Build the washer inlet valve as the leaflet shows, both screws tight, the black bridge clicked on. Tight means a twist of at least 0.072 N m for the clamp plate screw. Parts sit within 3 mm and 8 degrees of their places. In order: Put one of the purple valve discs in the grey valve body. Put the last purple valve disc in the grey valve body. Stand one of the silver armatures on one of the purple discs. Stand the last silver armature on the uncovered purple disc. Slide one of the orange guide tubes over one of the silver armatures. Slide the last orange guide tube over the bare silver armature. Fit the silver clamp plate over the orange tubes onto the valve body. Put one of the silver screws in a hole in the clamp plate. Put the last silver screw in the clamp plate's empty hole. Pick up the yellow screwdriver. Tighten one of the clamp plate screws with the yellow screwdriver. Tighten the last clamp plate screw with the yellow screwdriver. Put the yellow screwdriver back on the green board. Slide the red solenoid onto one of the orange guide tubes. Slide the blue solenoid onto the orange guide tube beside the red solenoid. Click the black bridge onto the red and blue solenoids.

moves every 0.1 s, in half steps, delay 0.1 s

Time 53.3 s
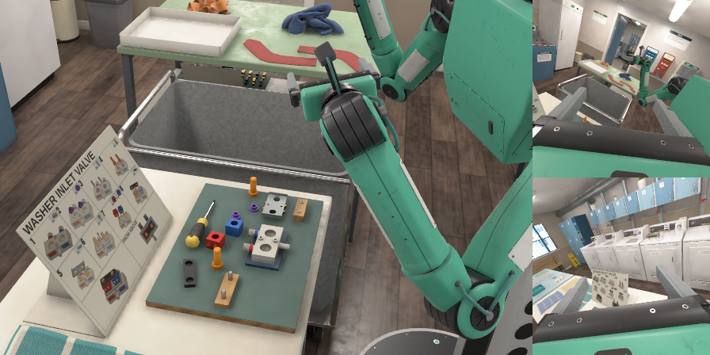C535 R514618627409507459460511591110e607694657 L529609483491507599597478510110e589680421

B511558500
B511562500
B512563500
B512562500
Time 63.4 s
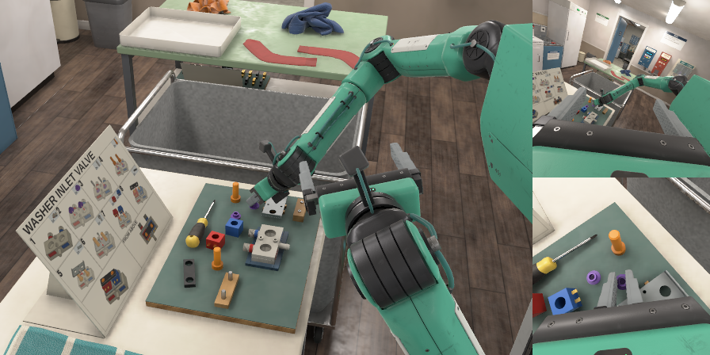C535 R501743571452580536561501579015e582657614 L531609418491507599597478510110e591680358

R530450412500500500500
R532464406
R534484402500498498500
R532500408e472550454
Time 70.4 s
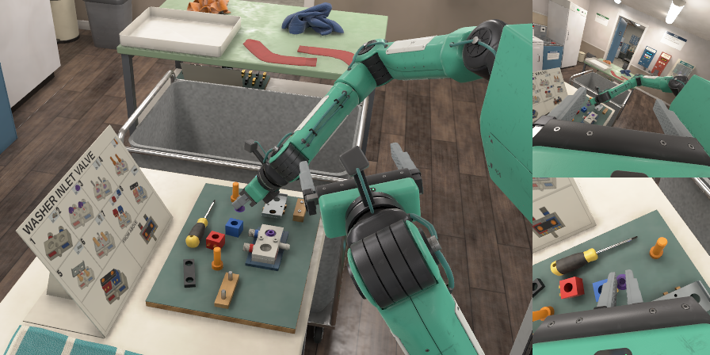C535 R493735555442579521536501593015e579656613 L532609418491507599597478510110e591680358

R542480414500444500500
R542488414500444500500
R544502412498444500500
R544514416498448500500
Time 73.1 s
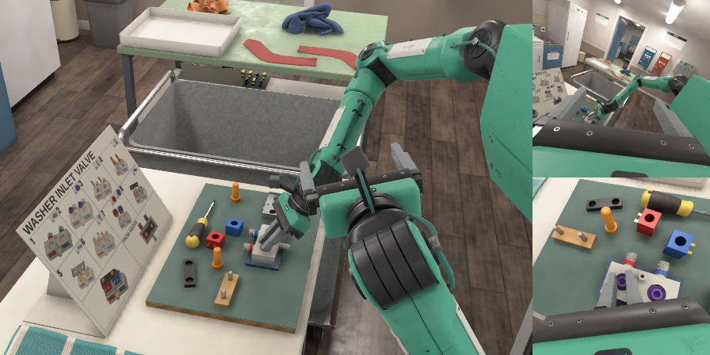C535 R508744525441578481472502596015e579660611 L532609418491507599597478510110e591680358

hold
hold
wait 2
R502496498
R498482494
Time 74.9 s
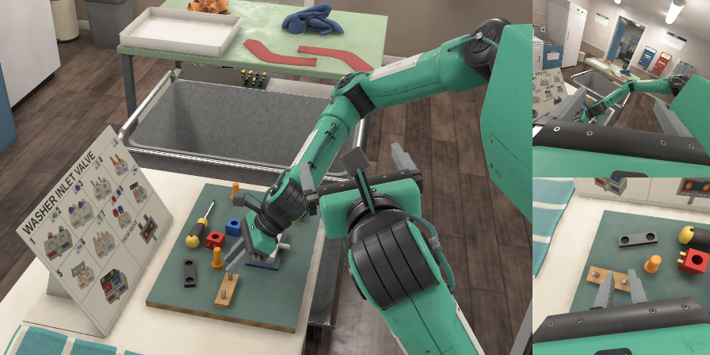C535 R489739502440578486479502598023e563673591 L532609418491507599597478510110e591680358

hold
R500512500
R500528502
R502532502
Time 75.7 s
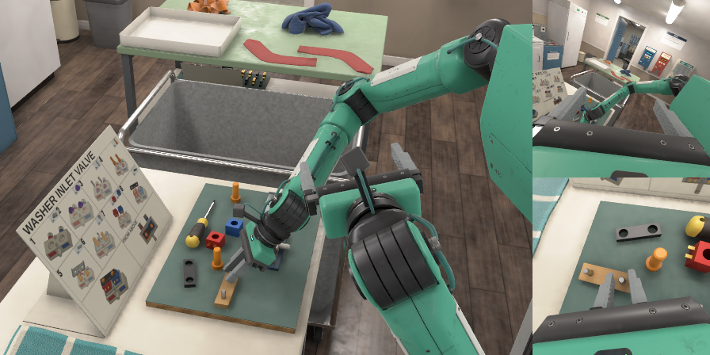C535 R489747502439578486479502598023e565676589 L532609418491507599597478510110e591680358

hold
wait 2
R502498500500502500485
hold
R502498500500500500500
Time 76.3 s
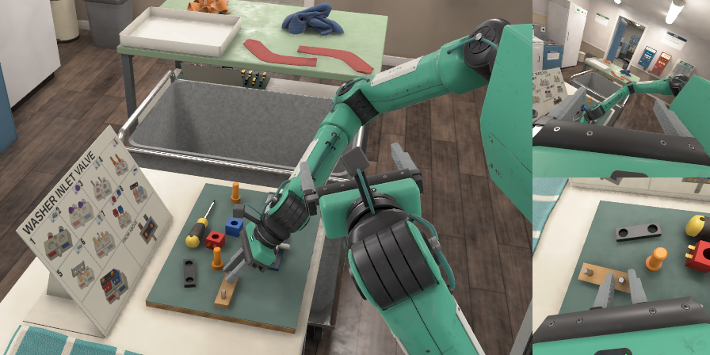C535 R488747502439578486480502598009e564676588 L532609418491507599597478510110e591680358

hold
hold
R502498500500500500497
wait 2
R504476502
R506454506
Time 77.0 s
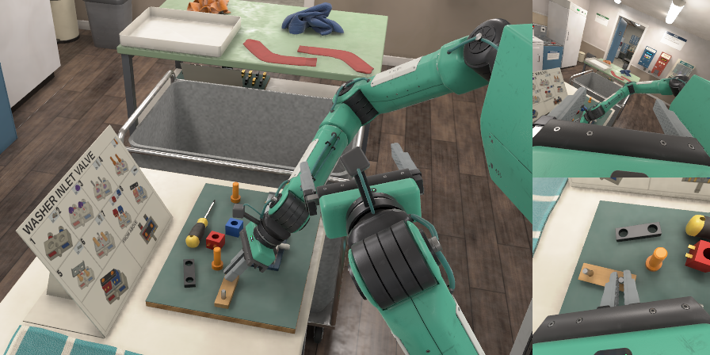C535 R489747502439578486480502598009e564675589 L532609418491507599597478510110e591680358

R522442524500498500500
R542444544500494500500
R554454562500492502500
R560466570500492500500
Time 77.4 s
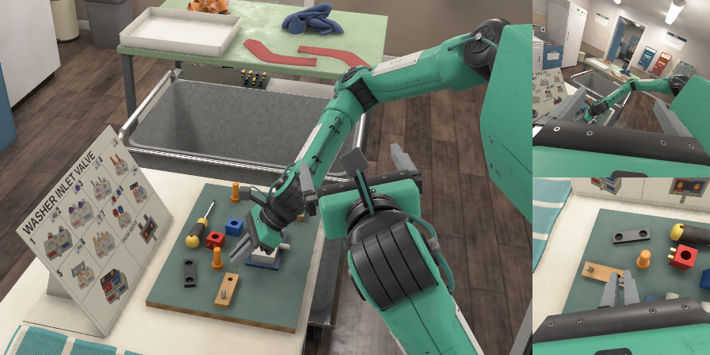C535 R494735509439578485477501597009e569666601 L532609418491507599597478510110e591680358

R564482572500492500500
R560496566500494500500
R540514544500496500500
R520528522
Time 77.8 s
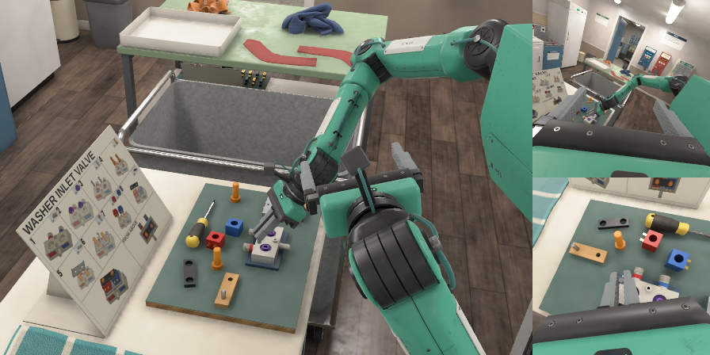C535 R507733524440578482473502596009e579656613 L532609418491507599597478510110e591680358

R508524506
R504510502
hold
R504498500
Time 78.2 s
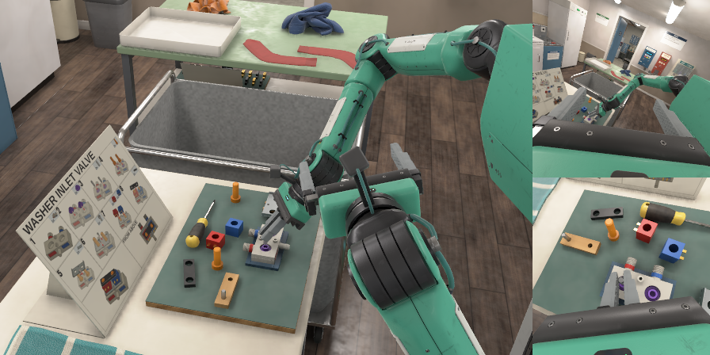C535 R508737526440578481472502596009e579656613 L531609418491507599597478510110e591680358

hold
hold
R502500498
R502502498
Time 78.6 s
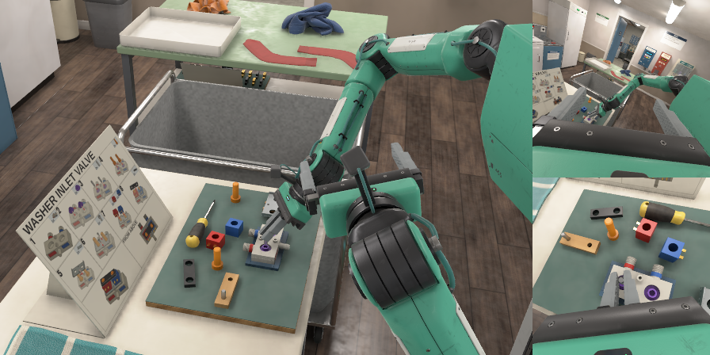C535 R508737526440578481472502596009e579657613 L532609418491507599597478510110e591680358

R502506496
R504508496
R504508498
R502508500
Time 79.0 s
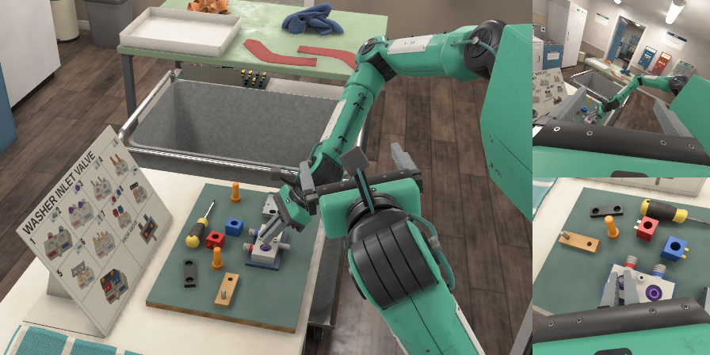C535 R509739525440578481472502596009e579658612 L532609418491507599597478510110e591680358

R502508500502498500500
R502508498
R502508498500500500500
hold
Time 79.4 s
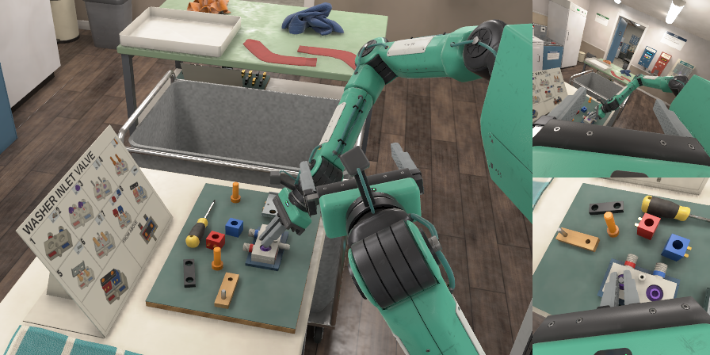C535 R508741525441578481471501596009e579659612 L532609418491507599597478510110e591680358

hold
hold
R502498500
hold
hold
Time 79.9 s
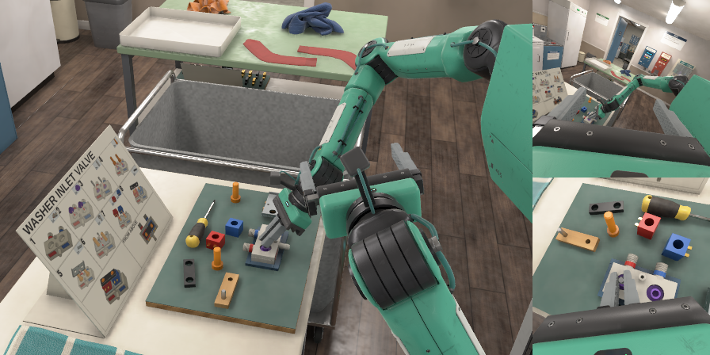C535 R509741525441578481471501596009e579659612 L532609418491507599597478510110e591680358

hold
R502498500500500500514
hold
hold
hold
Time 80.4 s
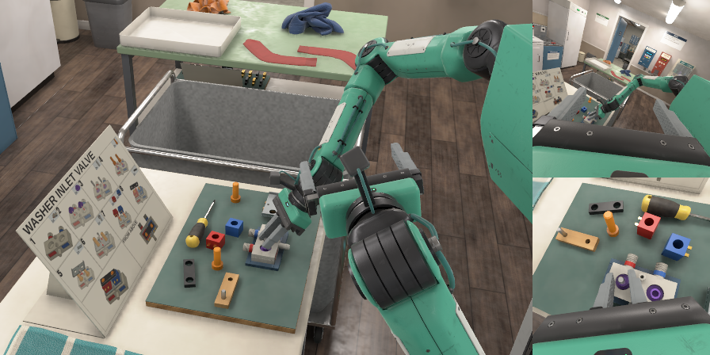C535 R508741525441578481471501596023e579659612 L532609418491507599597478510110e591680358

R502498498
hold
R502490500
R502468500
R496452490500502500500
R480452462500508500500
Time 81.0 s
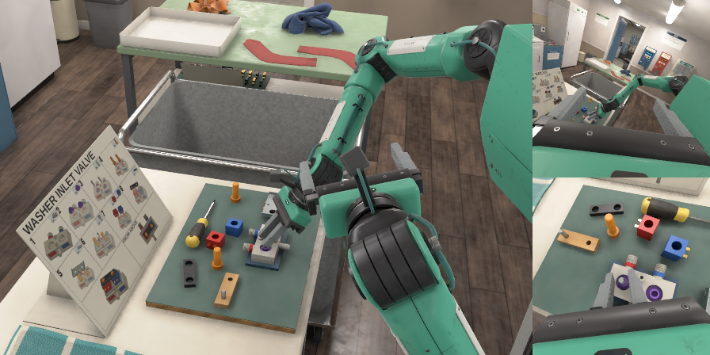C535 R508737525441578481472501596023e579656613 L532609418491507599597478510110e591680358

R464460434500514500500
R454478416500518500500
R450494412500520500500
R450502412500522500500
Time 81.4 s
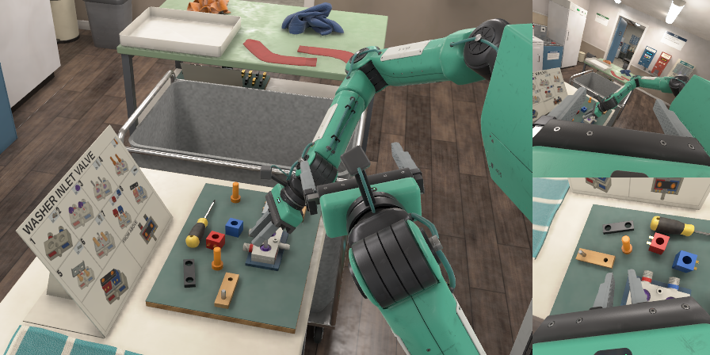C535 R500730511439579488482502598023e568668599 L532609418491507599597478510110e591680358

R452508414500522502500
R454516414500520502500
R460524426500516502500
R476532454500510502500
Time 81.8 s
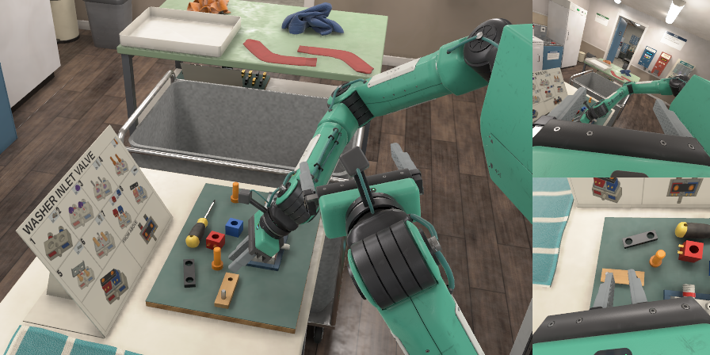C535 R489733492438578497498501600023e558680577 L532609418491507599597478510110e591680358

R492534482500504500500
R500522496
hold
R502500500
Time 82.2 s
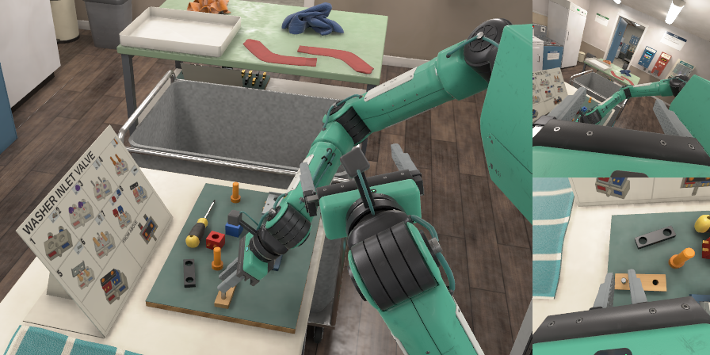C535 R486739487438578500501501600023e558682573 L532609418491507599597478510110e591680358

hold
hold
hold
R500512502
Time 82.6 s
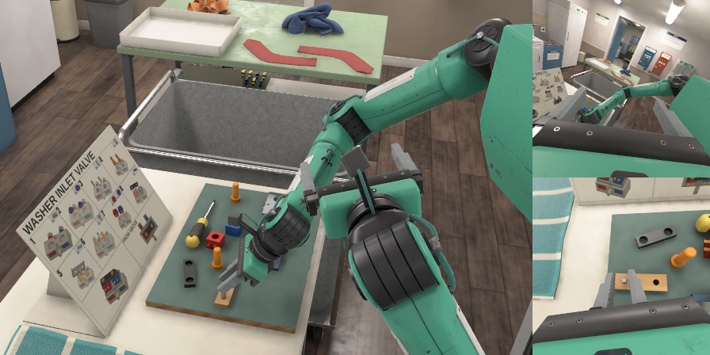C535 R486739487438578499501501600023e558682573 L532609418491507599597478510110e591680358

R498526504500500502500
R498530504
R500526502
R502518502
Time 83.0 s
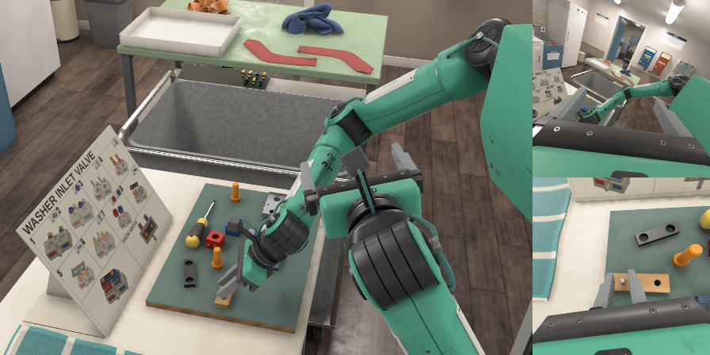C535 R485745488437578499501501600023e559684571 L532609418491507599597478510110e591680358

R504508500
hold
hold
hold
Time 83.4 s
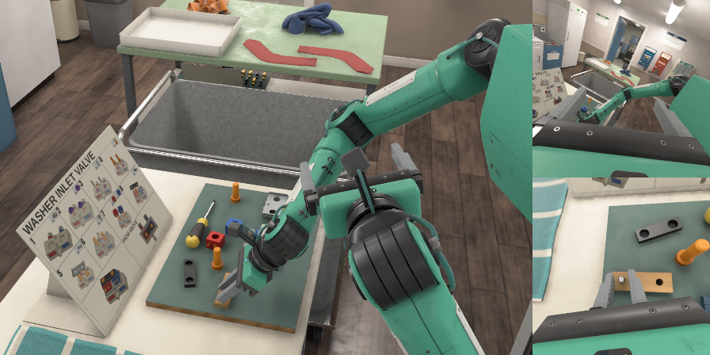C535 R486747488437578499501501600023e559684571 L532609418491507599597478510110e591680358

R500498502500502500485
hold
R502498500
hold
R502498500500498500497
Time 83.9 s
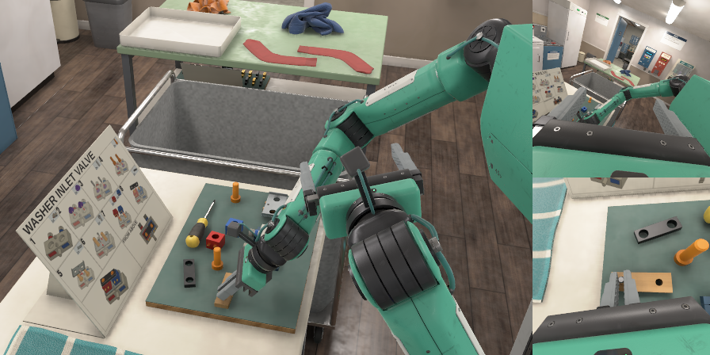C535 R485747488437578500502501600009e559684571 L532609418491507599597478510110e591680358

hold
hold
R502472502
R506444508
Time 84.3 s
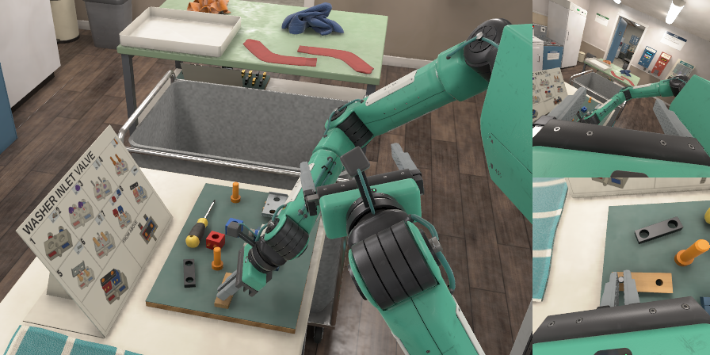C535 R485745488437578499501501600009e559684572 L532609418491507599597478510110e591680358

R520434536
R534438566500502500500
R544450586
R548462594
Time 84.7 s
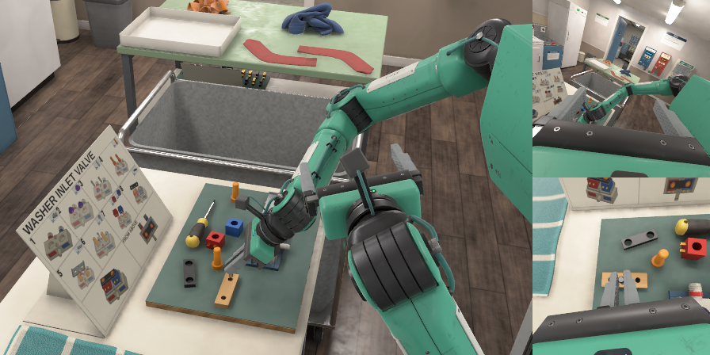C535 R492732500437578500502501600009e562676586 L532609418491507599597478510110e591680358

R550472596
R548476596500502500500
R550484596
R550492596
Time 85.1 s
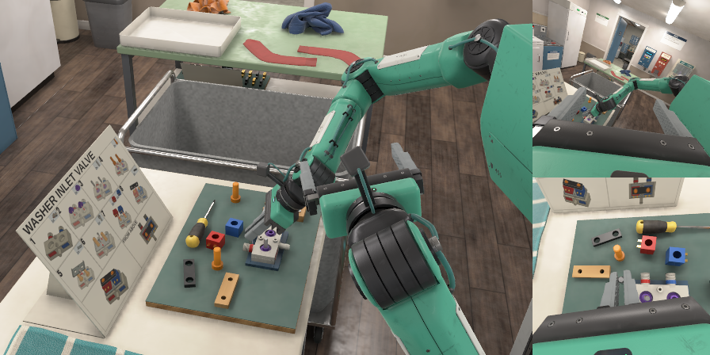C535 R502727521437578500502502600009e573664605 L532609418491507599597478510110e591680358

R548508594
R544524586
R530540556
R516546524
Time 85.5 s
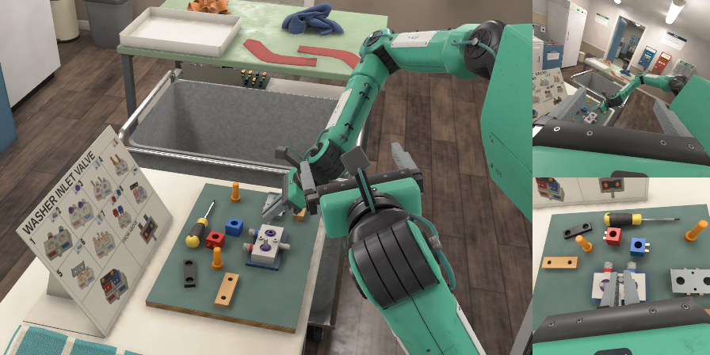C535 R511732539437578500502502600009e583653616 L532609418491507599597478510110e591680358

R506532506
R502512500
R502502500
hold
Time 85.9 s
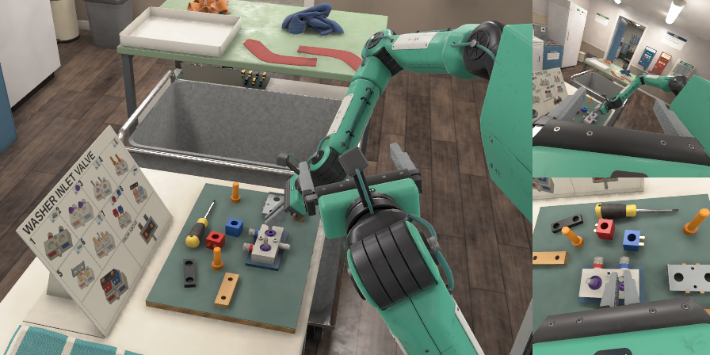C535 R511737540438578500503502600009e584655616 L531609418491507599597478510110e591680358

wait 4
R502498498
hold
R502498498
hold
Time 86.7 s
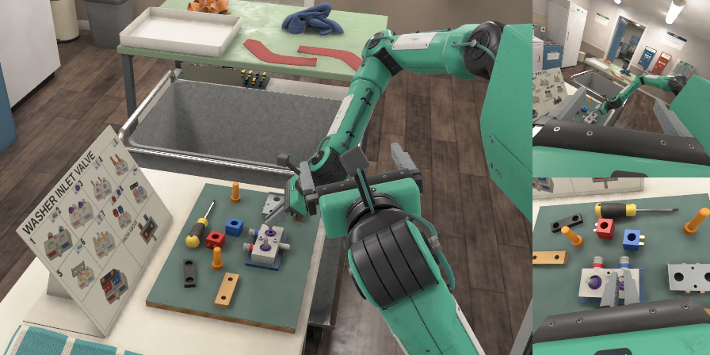C535 R511737540438578500503502600009e584655616 L532609418491507599597478510110e591680358

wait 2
R504498498500502502500
R506502498
R506506498
R504508500
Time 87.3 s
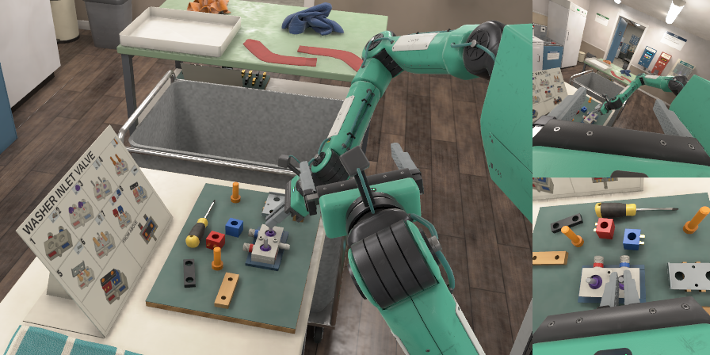C535 R512738539437578501503502600009e584656615 L532609418491507599597478510110e591680358

R502508500
R502508498
R502508498
R502508498
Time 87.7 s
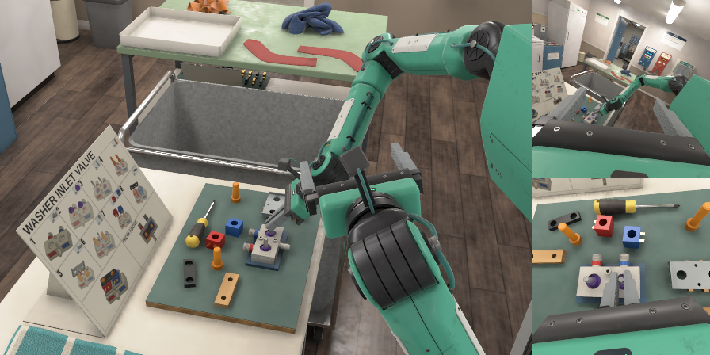C535 R511740539437578501503502600009e584657615 L532609418491507599597478510110e591680358

R502504500
R502500500
hold
hold
R502500498502500500523
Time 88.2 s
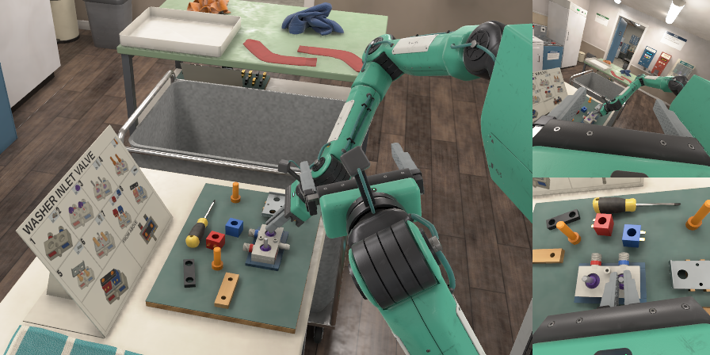C535 R512741539437578501503502600009e584657615 L532609418491507599597478510110e591680358

hold
R502500498500500500500
R502500500
hold
hold
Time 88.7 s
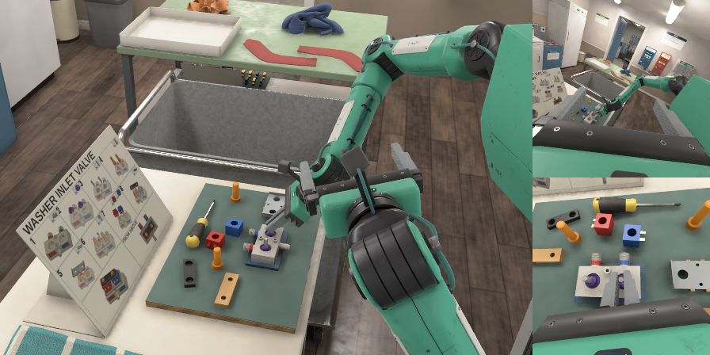C535 R512741539437578501503501600015e584658614 L532609418491507599597478510110e591680358

hold
hold
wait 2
R502486498
R502466498
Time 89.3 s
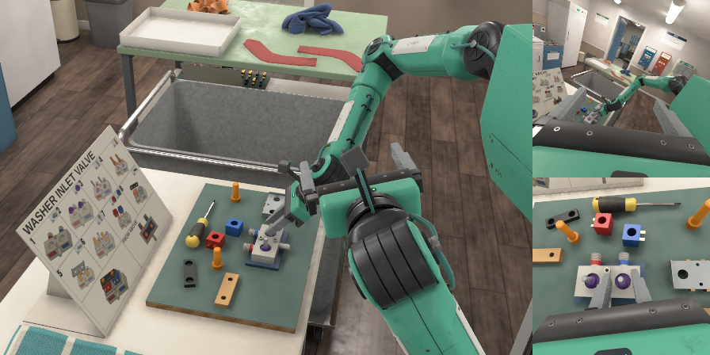C535 R512741539437578501503501600032e584657615 L532609418491507599597478510110e591680358

R488452490500502500500
R466450472500506500500
R444456456500510500500
R434468446500512500500
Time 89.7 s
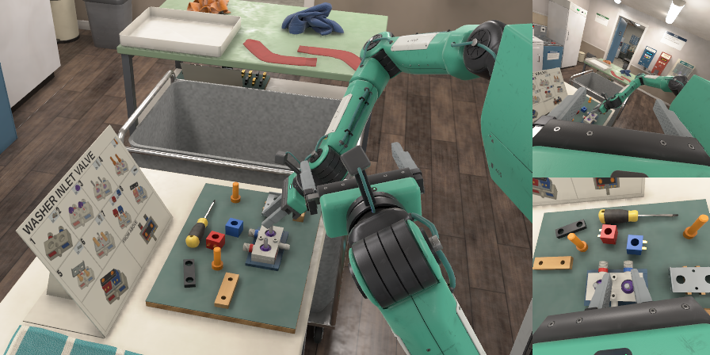C535 R506732536437578503506501600032e579659612 L532609418491507599597478510110e591680358

R430478442500512500500
R430484442500512500500
R430492444498512500500
R432502444498512500500
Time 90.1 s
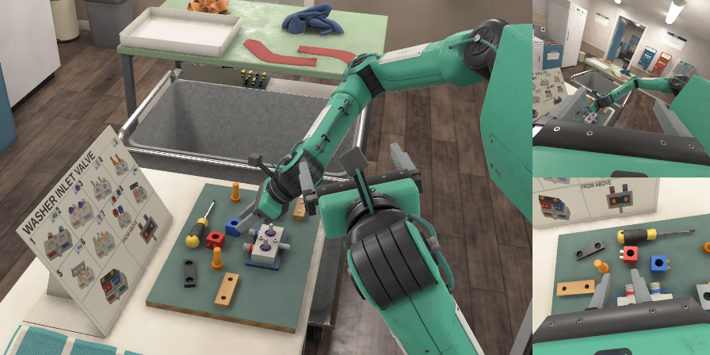C535 R490728523438578509515501599032e567668598 L531609418491507599597478510110e591680358

R446516456500510500500
R472528474
R492528492
R500514498
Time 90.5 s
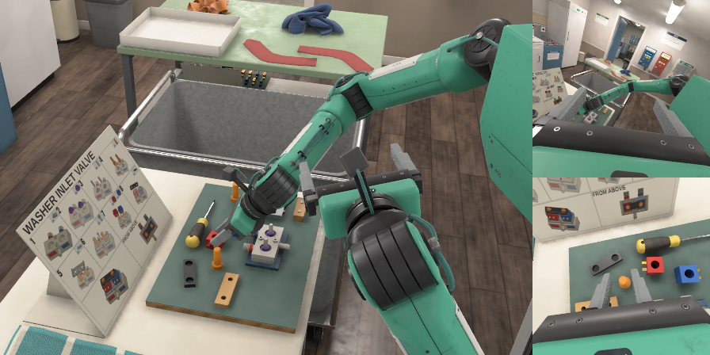C535 R480732515439578512521501598032e562674588 L531609418491507599597478510110e591680358

R502504500
hold
hold
hold
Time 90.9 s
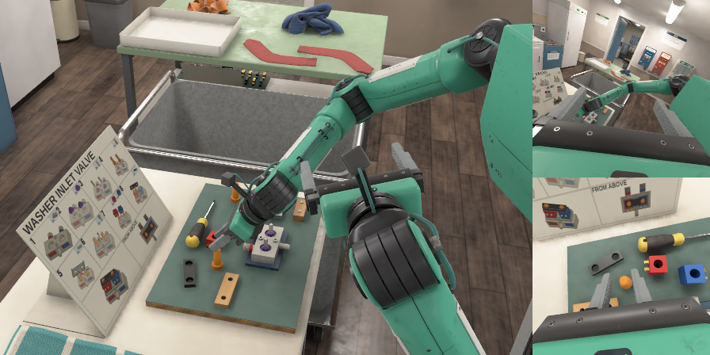C535 R480734515439578512521502598032e562674588 L532609418491507599597478510110e591680358

hold
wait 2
R504498502
hold
R502498502
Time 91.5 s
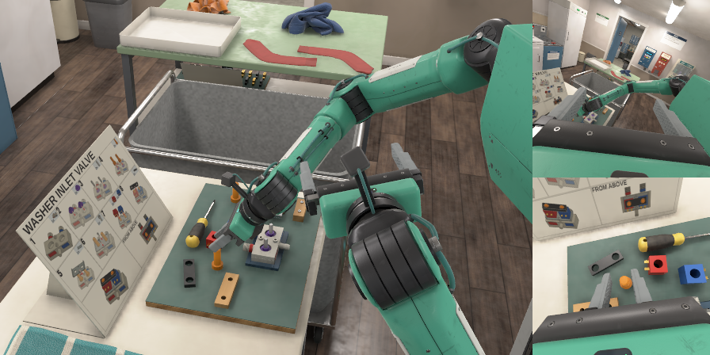C535 R480734515439578512521502598032e562674588 L532609418491507599597478510110e591680358

hold
hold
R500518502
R500538502
R502544500
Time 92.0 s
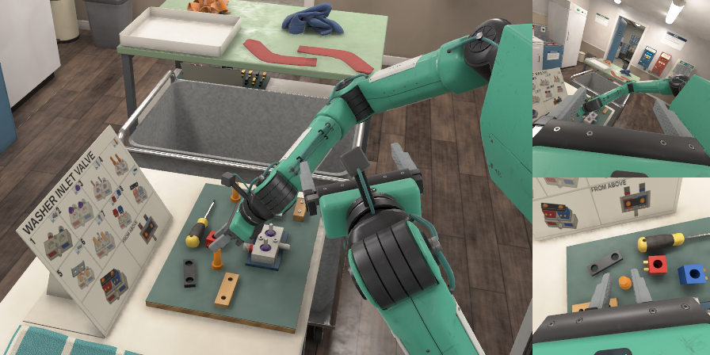C535 R480737516439578512521501598032e563676587 L532609418491507599597478510110e591680358

R502538500
R502524498
R502510500
hold
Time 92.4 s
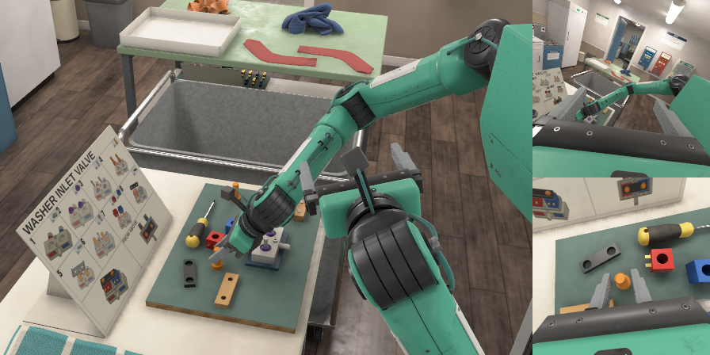C535 R480744516439578512521502598032e563678585 L532609418491507599597478510110e591680358

hold
hold
R502498500502500500481
hold
hold
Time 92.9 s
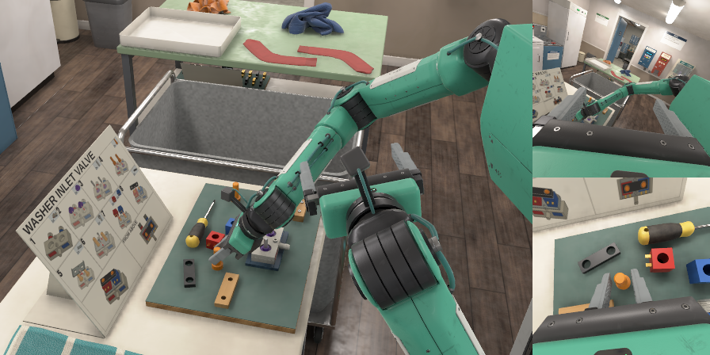C535 R480744516439578512521501598016e563678585 L532609418491507599597478510110e591680358

hold
hold
R502498500500500500495
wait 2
R508478504
R516458510
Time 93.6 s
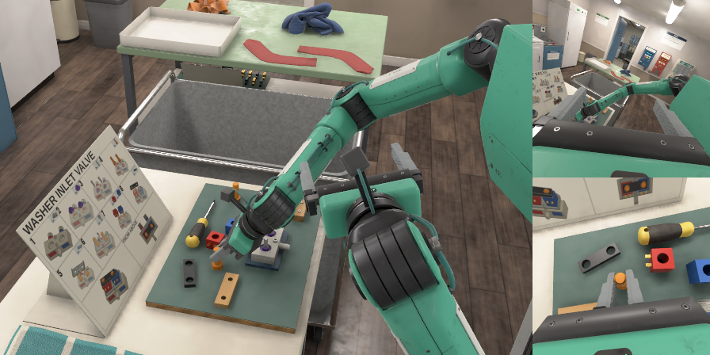C535 R480743516439578512521501598016e563677586 L532609418491507599597478510110e591680358

R532446524500496500500
R550444536498492500500
R562446546500490500500
R566450550500488500500
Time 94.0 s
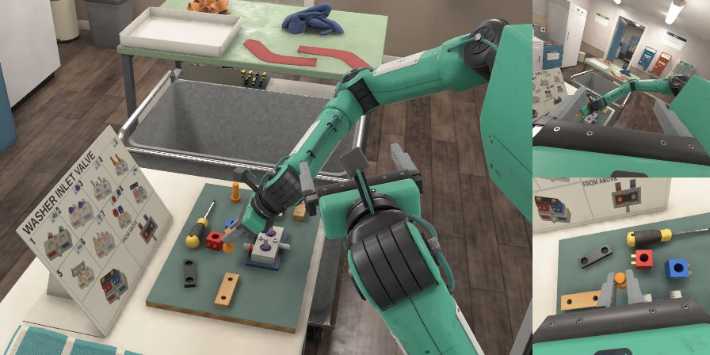C535 R490731523438578509516501599016e569669599 L532609418491507599597478510110e591680358

R566456552500488500500
R568464552500488500500
R570474552500488500500
R568486550500488500500
